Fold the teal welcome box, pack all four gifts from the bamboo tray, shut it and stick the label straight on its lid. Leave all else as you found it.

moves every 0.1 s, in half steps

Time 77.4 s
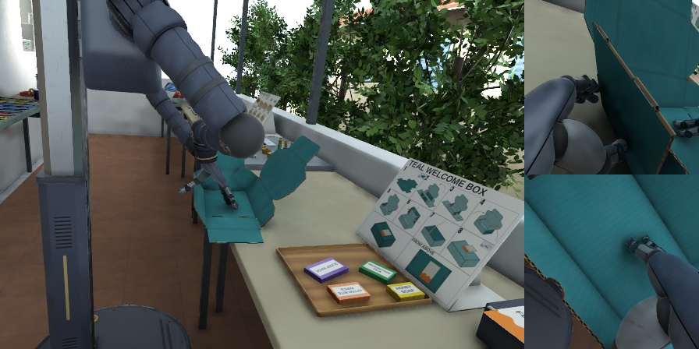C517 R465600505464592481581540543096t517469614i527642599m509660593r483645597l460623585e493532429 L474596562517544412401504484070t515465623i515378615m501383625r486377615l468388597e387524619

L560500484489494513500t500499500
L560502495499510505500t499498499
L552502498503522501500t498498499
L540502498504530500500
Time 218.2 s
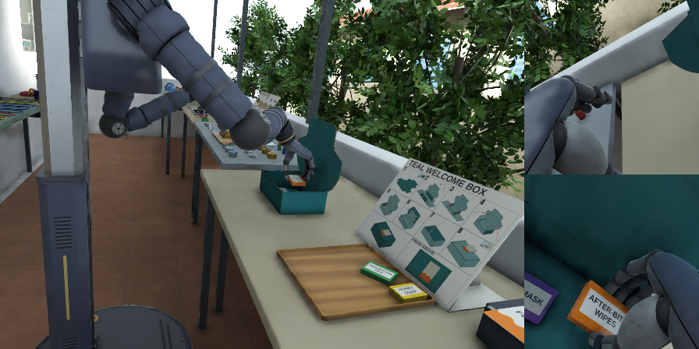C517 R538582534500600500596500528044t515515624i521575625m504575625r488572622l472571609e496532447 L481557601545589503418542461096t515512623i521399626m504394625r487393621l472396602e379557552

hold
hold
hold
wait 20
Rt501518498m500492498r500497499
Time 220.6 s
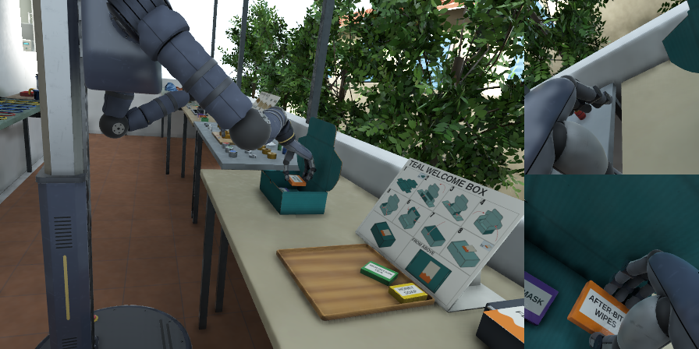C517 R538582534500600500596500528044t515515624i521575625m504575625r487572622l472571609e496532447 L481557601545589503418542461096t515512623i521399626m504394625r487393621l472396602e379557552

hold
hold
hold
hold
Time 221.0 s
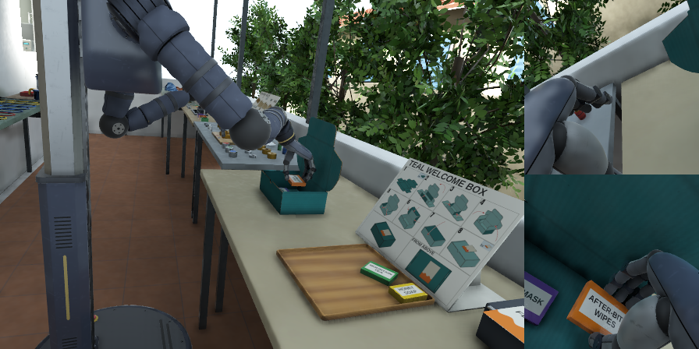C517 R538582534500600500596500528044t515515625i521575625m504574625r487571621l472571609e496532447 L481557601545589503418542461096t515512623i521399626m504394625r487393621l472396602e379557552

Rt500518497r500499500
R500506500
R500536500
R498568501
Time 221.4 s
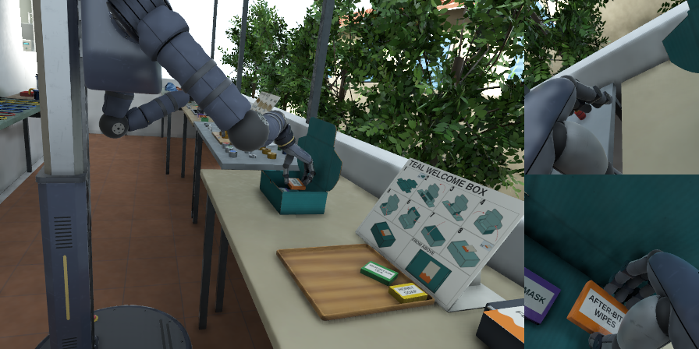C517 R538587534500600500596500528044t515515625i521575625m504574625r487571621l472571609e496532448 L481557601545589503418542461096t515512623i521399626m504394625r487393621l472396602e379557552

R498578501
R500570500
R500554500e490510510
R499540498
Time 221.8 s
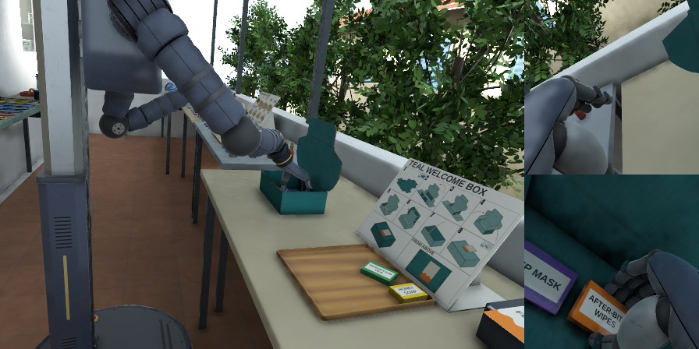C517 R538601534500600500596500528044t515515625i521575625m504574625r487571621l472571609e492536450 L481557601545589503418542461096t515512623i521399626m504394625r487393621l472396602e379557552

R500520500
hold
hold
hold
Rr500500501
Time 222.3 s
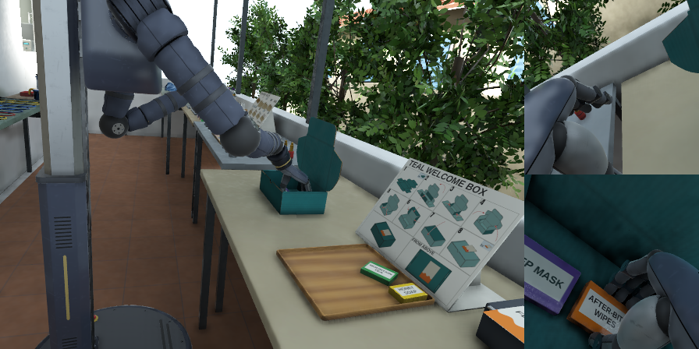C517 R538602534501600500596499528044t515515625i521575625m504574625r487571621l472571609e491537451 L481557601545589503418542461096t515512623i521399626m504394625r487393621l472396602e379557552

hold
Rt500510499i500495500m500496499
Rt500501500i500499500m500499500r500500499
Rt500499500i500501500m500501500r500501500l500502500
Rt500498500i500503500m500503500r500503500l500503500
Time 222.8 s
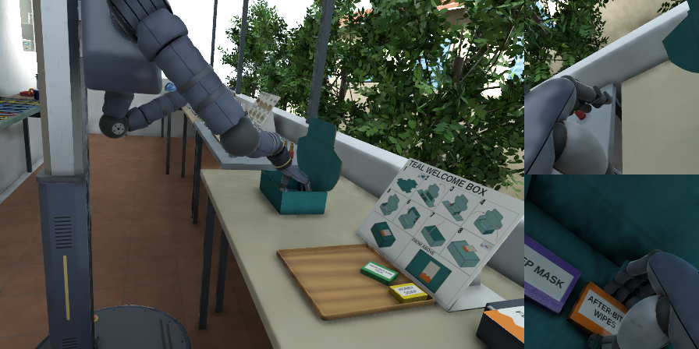C517 R538602534501600500596499528047t515513625i521576626m504575626r487571620l472571609e491537451 L481557601545589503418542461096t515512623i521399626m504394625r487393621l472396602e379557552

Rt500497500i500504500m500504500r500505500l500504500
Rt500494500i500507500m500507500r500512501l500510500
Rt500491500i500510500m500511500r500516501l501515500
Rt500494500
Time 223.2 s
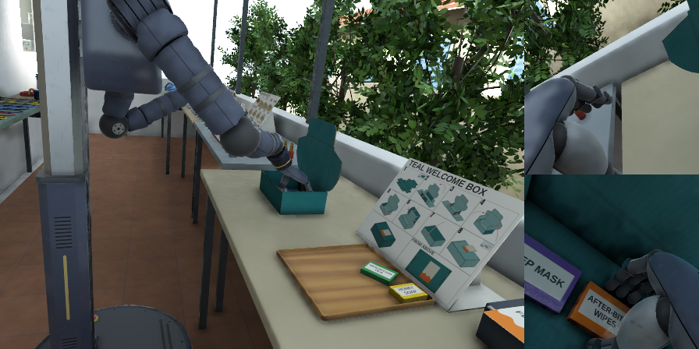C517 R538602534500600500596500528062t515507625i521584626m504584626r487583622l472583610e491537451 L481557601545589503418542461096t515512623i521399626m504394625r487393621l472396602e379557552

hold
Rl500501500
R500482500l499502500
R500444500l499502499
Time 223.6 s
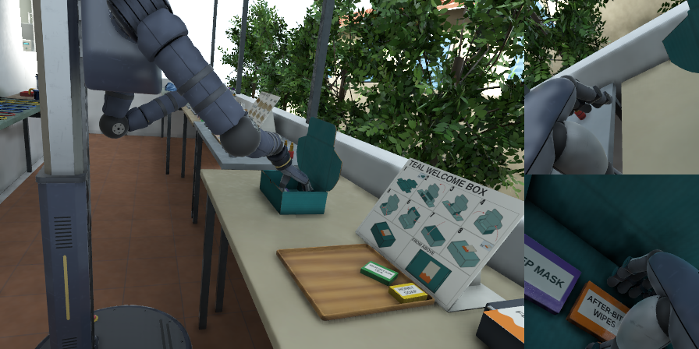C517 R538601534500600500596500528069t515504625i521588626m504589626r487589622l473590609e491537450 L481557601545589503418542461096t515512623i521399626m504394625r487393621l472396602e379557552

R501414495
R504402479e528472465
R507412452e527470443
R515432415501496502500e519470413
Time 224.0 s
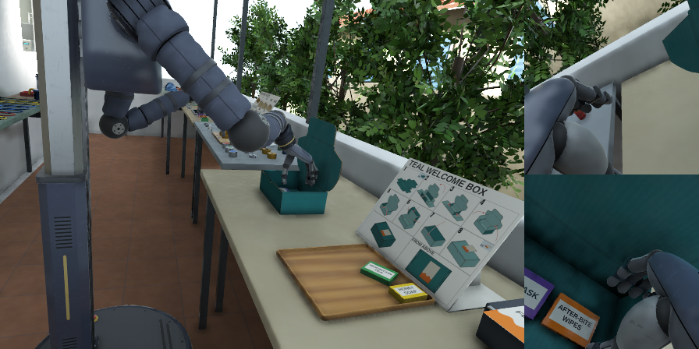C517 R539582529501600500596499528069t515504625i521588626m504589626r487589622l473587610e496532443 L481557601545589502418542461096t515512623i521399626m504394625r487393621l472396602e379557552

R523458387499492503500e507470388
R532478375498486501500e497464379
R535490373500482500500e490456379
R536496375501480502500
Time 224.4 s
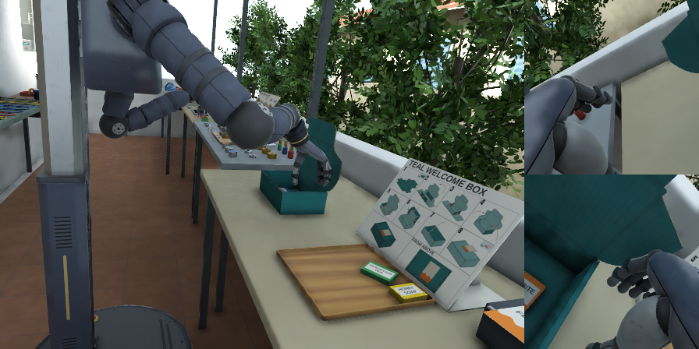C517 R545576504501600500593499536069t515504625i521588626m504589626r487589622l473587610e496524418 L481557601545589503418542461096t515512623i521399626m504394625r487393621l472396602e379557552

R539498376501480502500
R540500377500478500500
R541502375500478500500
R538504374500480500500
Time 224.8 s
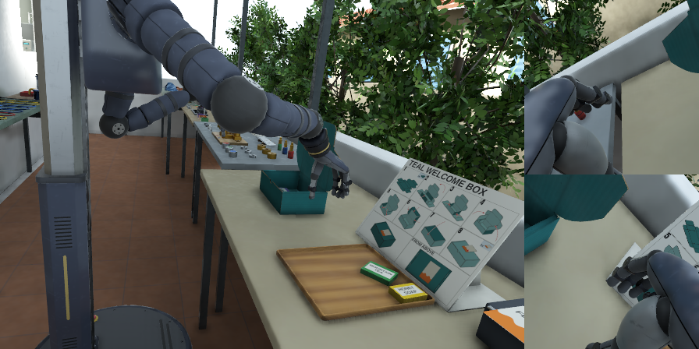C517 R552576481500600500587500549069t515504625i521588626m504589626r487589622l473587610e491512397 L481557601545589502418542461096t515512623i521399626m504394625r487393621l472396602e379557552

R538506374500480500500
R539508376500480500500
R540508377500480500500
R539510376500478500500
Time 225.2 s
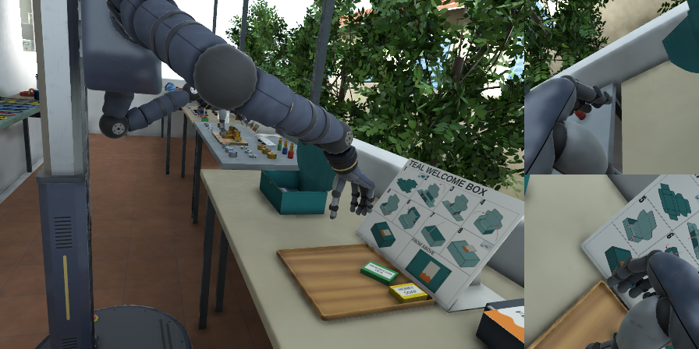C517 R561577451500600500578500563069t515504625i521588626m504589626r487589622l473587610e486502387 L481557601545589503418542461096t515512623i521399626m504394625r487393621l472396602e379557552

R539510376500478500500
R539508376500478500500
R529508402500482500500
R514504453
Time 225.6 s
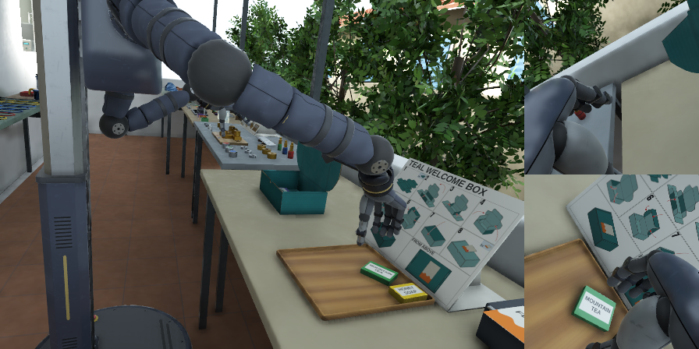C517 R569579425500600500568500574069t515504625i521588626m504589626r487589622l473587610e484502385 L481557601545589503418542461096t515512623i521399626m504394625r487393621l472396602e379557552

hold
hold
R499498503
hold
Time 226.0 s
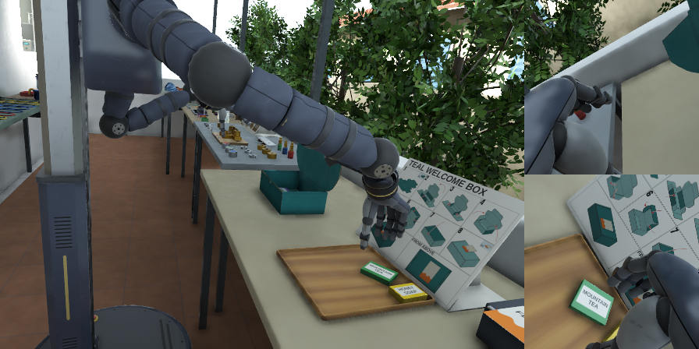C517 R569579424500600500567500574069t515504625i521588626m504589626r487589622l473587610e484503386 L481557601545589503418542461096t515512623i521399626m504394625r487393621l472396602e379557552

hold
hold
hold
hold
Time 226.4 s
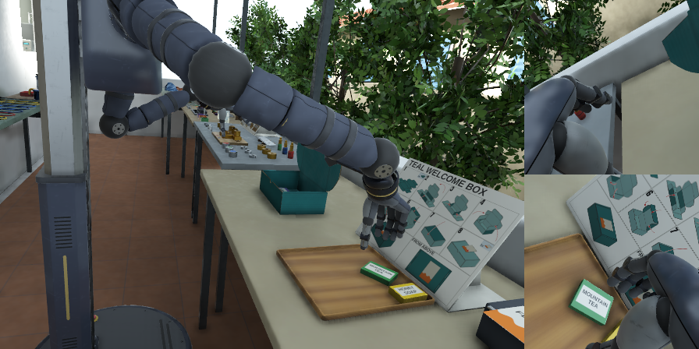C517 R570579424500600500567500574069t515504625i521588626m504589626r487589622l473587610e484503386 L481557601545589503418542461096t515512623i521399626m504394625r487393621l472396602e379557552

hold
hold
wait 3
R515524514
R529548527
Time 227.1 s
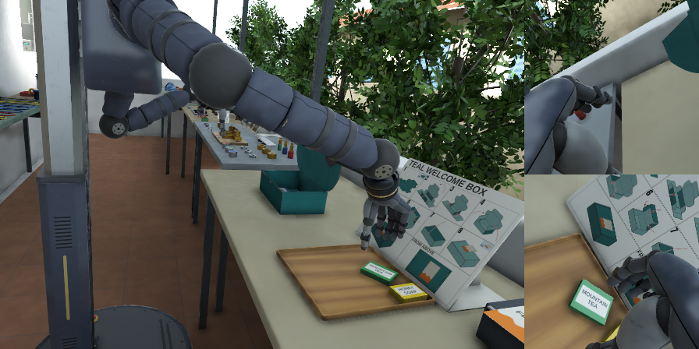C517 R571581425500600500567500574069t515504625i521588626m504589626r487589622l473587610e485504387 L480557601545589503418542461096t515512623i521399626m504394625r487393621l472396602e379557552

R532560532e535544556
R529558527e532536555
R521554520
R510550510
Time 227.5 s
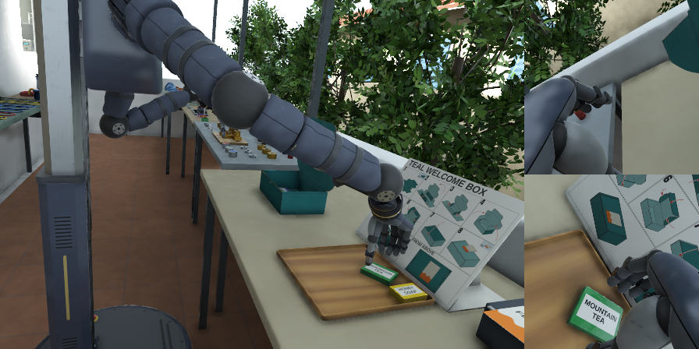C517 R577593431500600500567500574069t515504625i521588626m504589626r487589622l473587610e492513399 L481557601545589503418542461096t515512623i521399626m504394625r487393621l472396602e379557552

R505546504
R502542503
R501526502
R500510500
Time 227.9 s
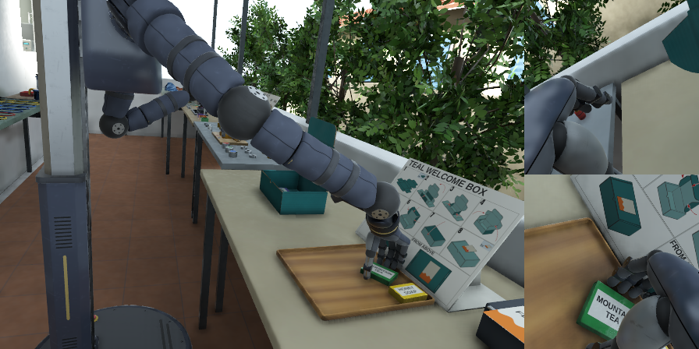C517 R578602431500600500567500574069t515504625i521588626m504589626r487589622l473587610e494518406 L481557601545589503418542461096t515512623i521399626m504394625r487393621l472396602e379557552

hold
hold
hold
hold
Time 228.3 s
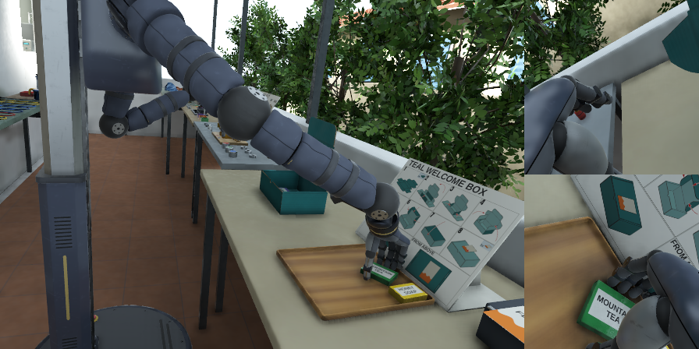C517 R578602431500600500567500574069t515504625i521588626m504589626r487589622l473587610e494518406 L481557601545589503418542461096t515512623i521399626m504394625r487393621l472396602e379557552

R500500500500498500500
Rt500503500i500497500m500495500r500495500l499498500
Rl499498500
Ri500497500m500495500r500495500l499500499
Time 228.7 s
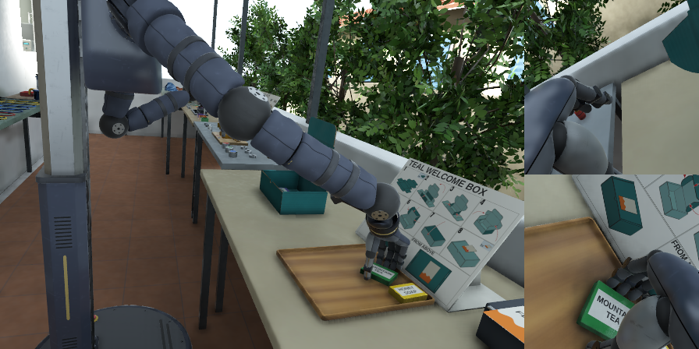C517 R578602431500600500566500575063t515506625i521586626m504584626r487585622l473582611e494518406 L481557601545589503418542461096t515512623i521399626m504394625r487393621l472396602e379557552

Rt500503500i500497500m500495500r500495500l500503498
Ri500497500m500495500r500495500
Rt500503500i500496500m500494500r500495500
Rt500503500i500496500m500494500r500495500l499508498
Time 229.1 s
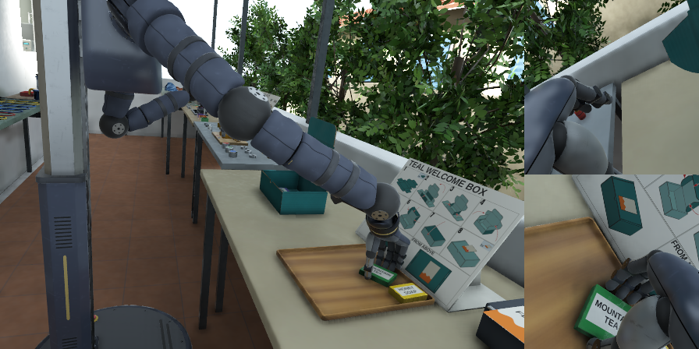C517 R578602431500600500566500575055t515509625i521581626m504578626r487579622l474583611e494518406 L481557601545589503418542461096t515512623i521399626m504394625r487393621l472396602e379557552

Rt500503500i500496500m500494500r500495500
Rt500499500i500495500m500499500r500495500
Ri500494499r500495500
Ri500494499r500500499
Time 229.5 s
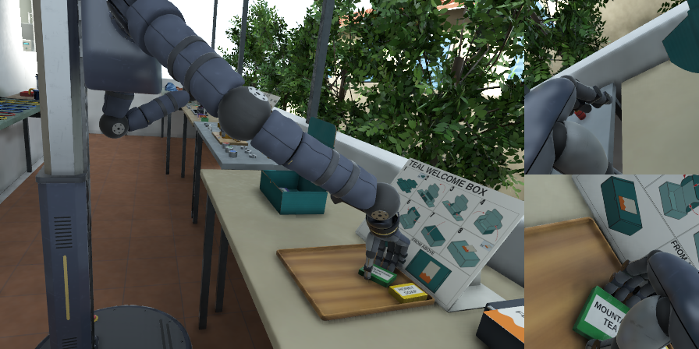C517 R578602431500600500566500575053t515507625i521575625m504576626r487574622l473590609e494518406 L481557601545589503418542461096t515512623i521399626m504394625r487393621l472396602e379557552

Rt500499500i500494500r500501500
Rt500506500i500498500m500497499r500499500
Rt501514499i500496499m500495499r500499500
Rt501520498i500493498m500495498r500498500l500499500
